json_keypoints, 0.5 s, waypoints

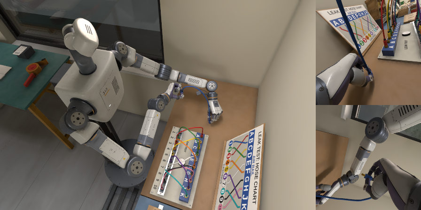R 444 215 259, 80 46 -37, -48 88 6, 1, tips 18 35 106, 19 57 107, 6 45 63, -10 42 56, -22 42 50. L 625 212 23, -9 -37 -93, -63 74 -23, 1, tips 16 -36 124, 16 -59 125, 6 -44 69, -10 -40 61, -21 -40 55. Base. Camera 606 -537 1203, -24 54 -81, 95 30 -8
{"right": {"points": [347.1, 159.7, 304.0, 448.5, 206.2, 258.5, 438.6, 224.3, 259.8], "thumb": [18.4, 35.5, 105.8], "index": [18.6, 57.1, 107.4], "middle": [6.2, 45.2, 62.9], "ring": [-10.4, 42.4, 55.9], "little": [-22.0, 41.8, 50.5]}, "left": {"points": [636.0, 256.0, 134.5, 618.4, 219.6, 21.0, 631.5, 204.2, 25.8], "thumb": [15.6, -35.8, 123.8], "index": [15.6, -59.3, 125.3], "middle": [6.5, -43.9, 69.2], "ring": [-9.8, -40.0, 60.9], "little": [-20.9, -39.9, 55.1]}, "base": [0.0, 0.0, 0.000]}

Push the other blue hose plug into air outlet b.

{"right": {"points": [339.5, 162.4, 282.7, 439.0, 214.8, 239.6, 428.5, 231.8, 240.7], "thumb": [21.3, 60.1, 88.0], "index": [24.5, 32.2, 87.6], "middle": [6.2, 44.4, 62.6], "ring": [-10.2, 42.3, 56.1], "little": [-21.6, 41.8, 50.3]}, "left": {"points": [634.6, 259.0, 178.7, 617.3, 222.3, 65.4, 630.0, 207.5, 70.0], "thumb": [17.1, -51.3, 118.4], "index": [18.7, -42.2, 119.2], "middle": [6.6, -44.0, 64.0], "ring": [-9.8, -40.9, 57.2], "little": [-21.3, -40.9, 51.4]}}
